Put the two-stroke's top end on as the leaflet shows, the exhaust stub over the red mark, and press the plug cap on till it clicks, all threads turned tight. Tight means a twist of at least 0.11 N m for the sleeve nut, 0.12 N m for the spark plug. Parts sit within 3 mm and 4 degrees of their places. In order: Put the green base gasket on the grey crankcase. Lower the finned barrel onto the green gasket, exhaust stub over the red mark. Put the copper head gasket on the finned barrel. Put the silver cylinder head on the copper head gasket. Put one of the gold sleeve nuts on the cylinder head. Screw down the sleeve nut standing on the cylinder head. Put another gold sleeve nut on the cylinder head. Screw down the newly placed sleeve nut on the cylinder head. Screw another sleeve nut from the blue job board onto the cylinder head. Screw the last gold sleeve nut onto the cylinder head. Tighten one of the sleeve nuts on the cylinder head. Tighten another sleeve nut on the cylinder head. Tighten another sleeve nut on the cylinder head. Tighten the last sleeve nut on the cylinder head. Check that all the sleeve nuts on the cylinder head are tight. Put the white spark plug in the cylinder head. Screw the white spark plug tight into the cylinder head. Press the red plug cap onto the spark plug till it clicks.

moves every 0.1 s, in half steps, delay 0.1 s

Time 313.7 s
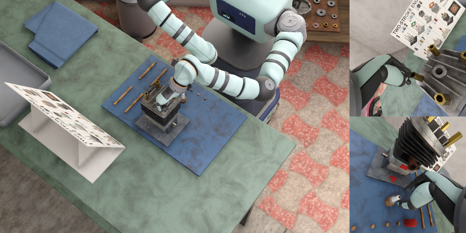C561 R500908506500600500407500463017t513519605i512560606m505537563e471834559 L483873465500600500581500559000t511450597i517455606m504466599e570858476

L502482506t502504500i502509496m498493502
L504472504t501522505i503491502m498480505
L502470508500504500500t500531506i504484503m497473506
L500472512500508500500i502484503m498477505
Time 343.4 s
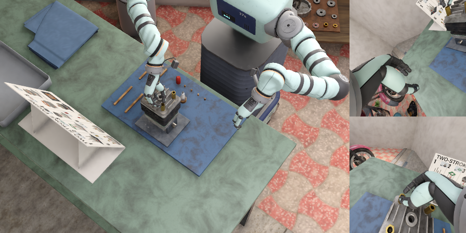C561 R480870468545584470434509426009t513524604i513555605m505537563e455842571 L550862445500600500574500567034t513484604i517437605m504437605e632853473

R496508504480476482500
R498508504480476482500
R496506504482478484500
R496506504484482486500
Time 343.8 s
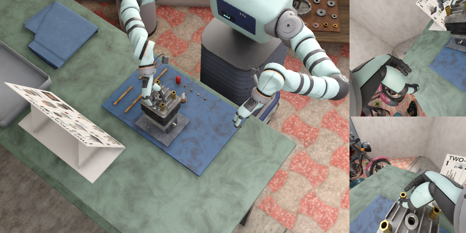C561 R480872468560574469448506415013t513521604i513558606m505537563e451850574 L550862445500600500574500567034t513484604i517437605m504437605e632853473

R498504502486484488500
R500502502490488492500
R500502504494494496500
hold
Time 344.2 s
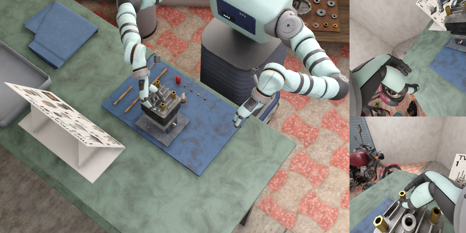C561 R480873468569565469459501409013t513521604i513558606m505537563e449859575 L550862445500600500574500567034t513484604i517437605m504437605e632853474

R502498504500498498500
hold
hold
hold
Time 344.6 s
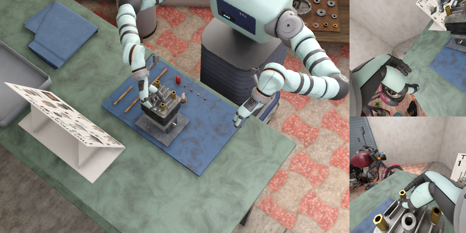C561 R480873468571564470460501408013t513521604i513558606m505537563e449860575 L550862445500600500574500567034t513484604i517437605m504437605e632853473

hold
R502496502
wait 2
Ri500499500
Rt500505500i500495500
hold
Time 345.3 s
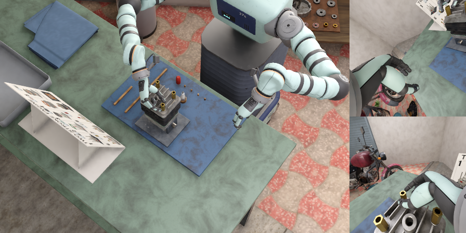C561 R480873468571564470460501408013t513521604i513558606m505537563e449860575 L550862445500600500574500567034t513484604i517437605m504437605e632853473

Ri500494500
Rt500503500i500494500
Rt500503500i500494500
Rt500499500i501494500
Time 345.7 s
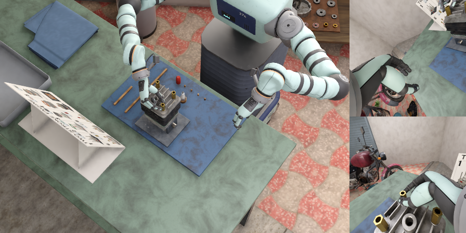C561 R480873468571564470460501408005t513526604i513551606m505537563e449860575 L550862445500600500574500567034t513484604i517437605m504437605e632853473

Rt501507498i502491497m500500499
Rt502519493i504481491m500500497
R502496504t503529487i505472483
Rt503530486i506472483m500500497
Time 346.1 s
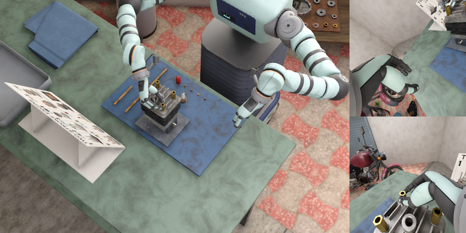C561 R480873468571564470460501408003t513527604i513548605m505537561e449860575 L550862445500600500574500567034t513484604i517437605m504437605e632853474

Rt504530486i506471484m500500497
hold
Rt505529486i506471483m500500497
hold
hold
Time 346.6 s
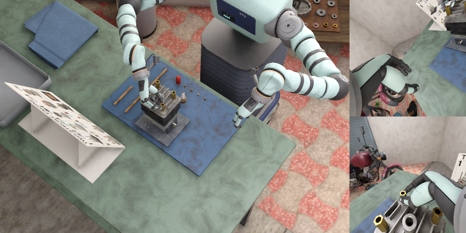C561 R480873468571564470460501408002t512528604i513548605m505537556e449860575 L550862445500600500574500567034t513484604i517437605m504437605e632853474

R500496504500510500500m500500498
R500496506500526500500
R502496508500534502500
R502496508500536502500m500500498
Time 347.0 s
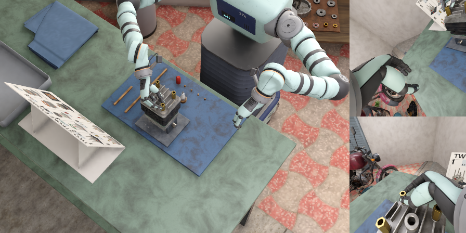C561 R480873468566564461449501414002t512528604i514548605m505537555e448858577 L550862445500600500574500567034t513484604i517437605m504437605e632853474

R502498508498536500500
R504498508498536498500
R502498508500536500500
R502498506500536500500
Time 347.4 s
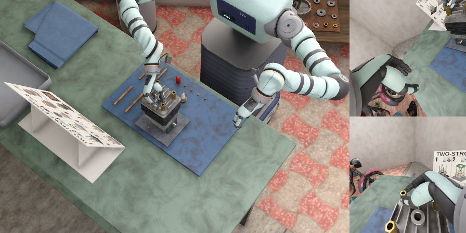C561 R480873468553564445428500431001t511529603i514549606m505537553e448853579 L550862445500600500574500567034t513484604i517437605m504437605e632853473

R502496506500528500500
R500496504500514500500t508527487m500501500
hold
hold
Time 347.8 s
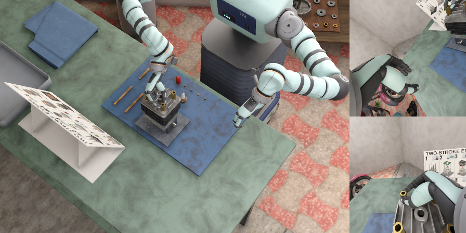C561 R481873468544564437418501443001t510529603i514549606m505538553e449850577 L551862445500600500574500567034t513484604i517437605m504437605e632853473

hold
R500498504500516500500
R502498506500532500500
R504496504500536500500
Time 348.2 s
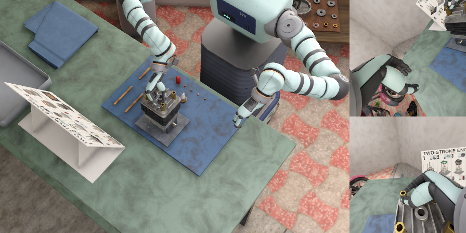C561 R481873468539564434413501450002t511529603i514549606m505538553e450849576 L550862445500600500574500567034t513484604i517437605m504437605e632853473

R504496504500536500500
R504498504500538500500t509527486e532472468
R504498504500538502500e542458464
R506496504500536502500e546452466
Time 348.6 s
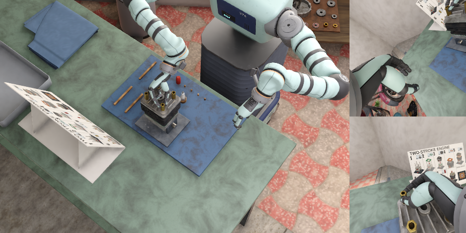C561 R481873468519564426403501476002t510529603i514549606m505538553e455844571 L550862445500600500574500567034t513484604i517437605m504437605e632853474

R504496504500534500500
R502496504500522500500e530476480
Rt510526488
hold
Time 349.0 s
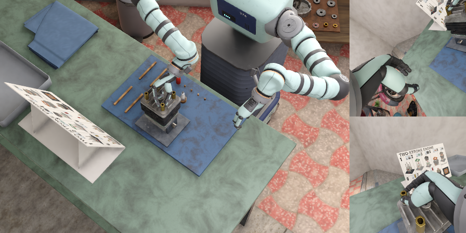C561 R481873469504564423400501495001t510530603i514549606m505538553e463835565 L551862445500600500574500567034t513484604i517437605m504437605e632853474

hold
R502496504500516500500e526486480
R504496504500532500500e550472470
R506496502500538502500t511527487e564472462
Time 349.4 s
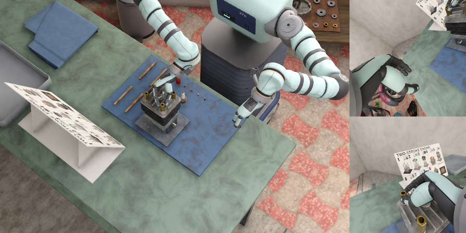C561 R481873469496564423400501507002t511529603i514549606m505538553e468832562 L550862446500600500574500567034t513484604i517437605m504437605e632853474

R506498500500538502500e568474464
R506498494500536500500
R504496494500534500500e562492468
R502496494500520500500
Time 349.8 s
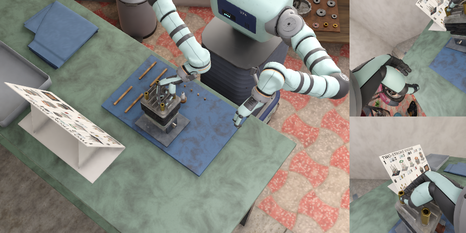C561 R481873470477564427405500531000t512530603i514546605m505538553e479828557 L550862446500600499574500567034t513484604i517437605m504437605e632853474

hold
R500498496498502500500
hold
hold
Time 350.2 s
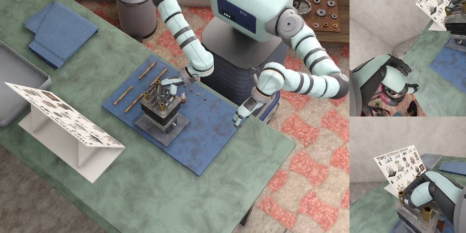C561 R482873470472564428407501537000t511531603i514547605m505538553e484826555 L550862446500600500574500567034t513484604i517437605m504437605e632853474

R500498500
hold
hold
hold
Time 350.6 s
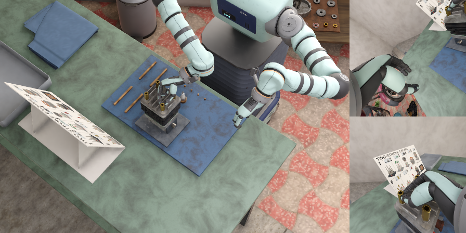C561 R482873470472564428407501537000t512532602i514546605m505538553e484826555 L550862446500600500574500567034t513484604i517437605m504437605e632853474

Rt509521490i506475486
R498496494t502521490i505478487
Rt502522489i505477486
Rt502520491i504479488
Rt502508497i502491495m500500502
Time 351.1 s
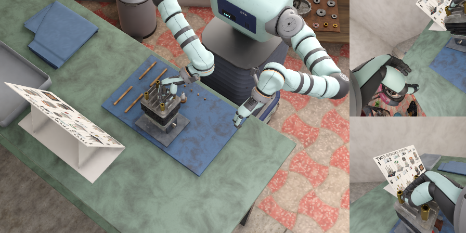C561 R482873471472564429407501537000t510536601i514544604m505538553e484826555 L550862446500600499574500567034t513484604i517437605m504437605e632853474

Rt502491502i499507500m500500505
Rt502485503i498514501m500499505
Rt503483504i499515502
Rt502486502i499512501m500500502
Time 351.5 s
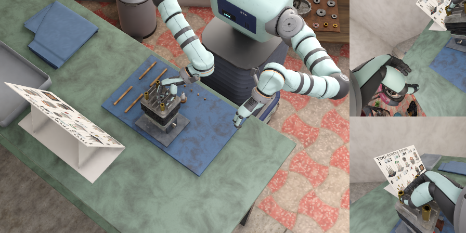C561 R482873469472564428407501537010t512524604i513555605m506537558e484826555 L550862445500600500574500567034t513484604i517437605m504437605e632853474

Rt501494501i500503501m500500502
Rt500500499i500499500
Rt500503500m500500502
hold
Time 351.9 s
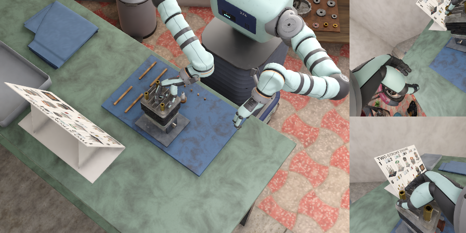C561 R482873469472564428407501537016t513520604i513559605m506537560e484826555 L550862446500600500574500567034t513484604i517437605m504437605e632852474

Ri500499500m500500502
hold
hold
hold
hold
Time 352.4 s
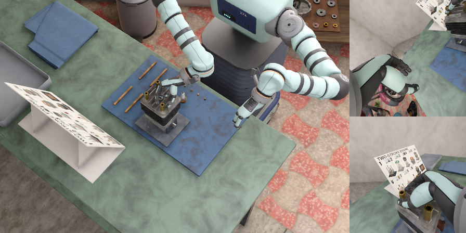C561 R482873469472564428407501537014t513521605i513558605m506537562e484826555 L550862445500600500574500567034t513484604i517437605m504437605e632852474

R498496504
hold
hold
R500480502e508490502
R498464500500498500500e514478506
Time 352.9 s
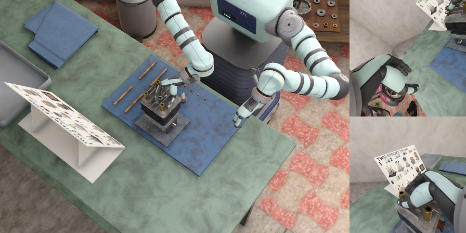C561 R481873469472564428407501537014t513521605i513558605m506537562e484825555 L550862445500600500574500567034t513484604i517437605m504437605e632852474

R496460508500488500500
R494464518500478500500
R490476528500472500500
R490490532500466500500
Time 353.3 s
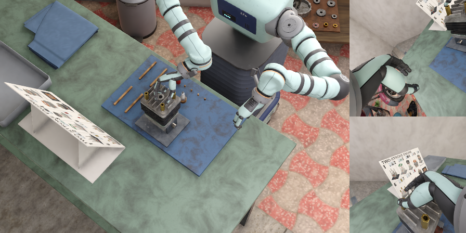C561 R481866470478564426404500529014t513521605i513558605m506537562e481820560 L551862445500600500574500567034t513484604i517437605m504437605e632853474

R490496530500464500500
R490496530500464500500
R490496530500464500500
R488498530500464500500
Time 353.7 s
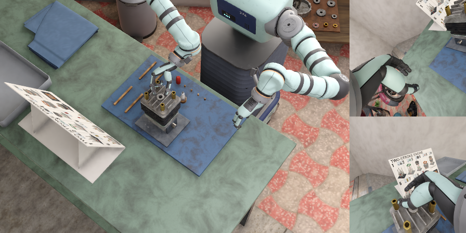C561 R479865477501564423400500498014t513521605i513558605m506537562e465820575 L550862445500600500574500567034t513484604i517437605m504437605e632853474

R488498530500464500500
R490496530500462500500
R490496528500462500500
R488498528500464500500
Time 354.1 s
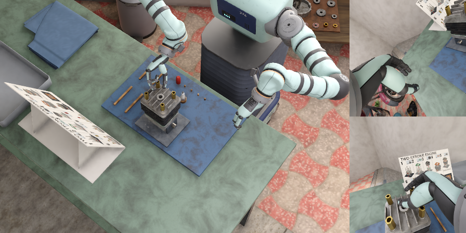C561 R478865483520564426404500474014t513521605i513558605m506537562e456823584 L550862445500600500574500567034t513484604i517437605m504437605e632853474

R490496528500464498500
R490496528500464498500
R490498526500464500500
R490502524502464500500
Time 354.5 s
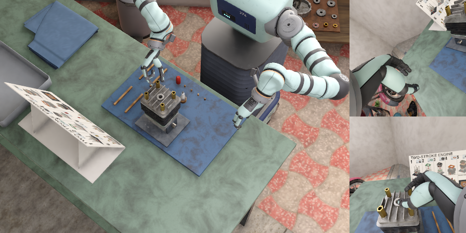C561 R476864489540564434415500448014t513521605i513558605m506537562e448827597 L550862445500600500574500567034t513484604i517437605m504437605e632853474

R494510516502464500500
R496518506500464500500
R498520502498470500500
R498518500498478500500
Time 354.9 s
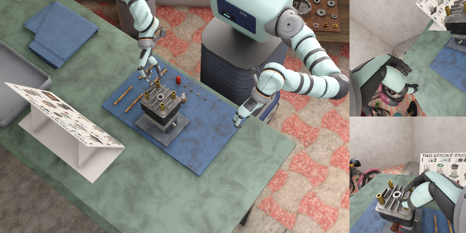C561 R475867492556565448432500427014t513521605i513558605m506537562e445831603 L550862446500600500574500567034t513484604i517437605m504437605e632853474

R500518500500488500500
R502518504
R502510504500498500500
hold
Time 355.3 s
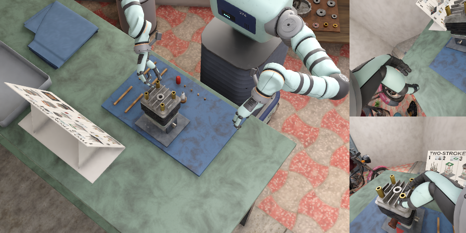C561 R475872492561565454440500420014t513521605i513558605m506537562e444834602 L550862445500600500574500567034t513484604i517437605m504437605e632853474

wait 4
R502498502
hold
R502498502
R502498502
hold
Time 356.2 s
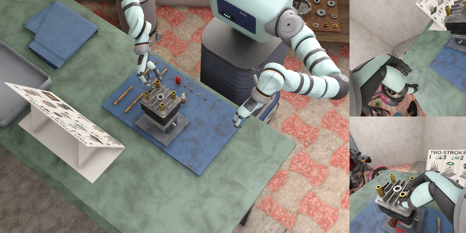C561 R475873492562564455441500420014t513521605i513558605m506537562e444834602 L550862445500600500574500567034t513484604i517437605m504437605e632853474

Rt500503500i500497500
R502498504t500506500i500495500
R504498506i500495500
Rt499506500i500494500
R504496506t499500500i500494500
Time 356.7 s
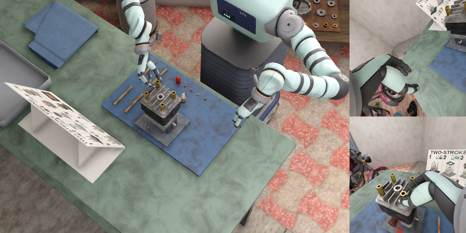C561 R476873492561564455441500420006t513526605i513552606m506537562e444834602 L550862446500600500574500567034t513484604i517437605m504437605e632853474

Ri501494500
R502498502t500507498i501494498
Rt502519493i503483492m500499498
Rt503530487i505474486m500500497
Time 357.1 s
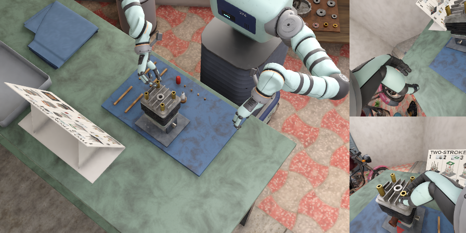C561 R476873492562564455441500420004t513527605i513549606m506537562e444834602 L550862445500600500574500567034t513484604i517437605m504437605e632853474

Rt504532484i506471483
Rt504531485m500500497
hold
Rm500500497
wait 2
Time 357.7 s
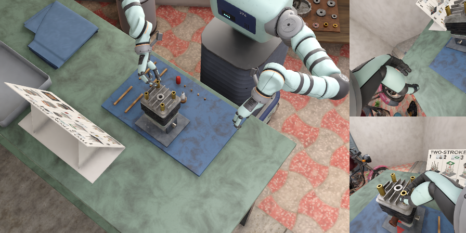C561 R476873492562564455441500420001t512529604i514549605m506537557e444834602 L550862445500600500574500567034t513484604i517437605m504437605e632853474

R502498506500516500500m500500498
R504498508500532500500
R504498506500536500500
R504498506500536500500i506471484m500500498
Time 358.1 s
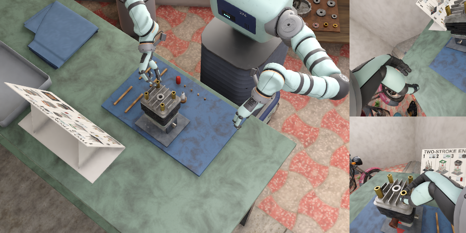C561 R476873492552565444427500432001t512529604i514549605m506537555e444834602 L550862445500600500574500567034t513484604i517437605m504437605e632853474

R504498506500536500500
R504496506500536500500
R504496506500536500500
R504498506500536500500
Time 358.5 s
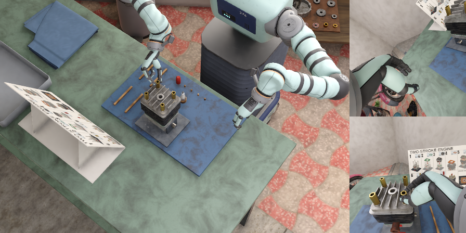C561 R476873493537565433412500452001t512529604i513549605m506537553e445833599 L550862445500600500574500567034t513484604i517437605m504437605e632853474

R504498506500536500500
R504496504500536500500
R504496504500536500500
R504498504500536500500
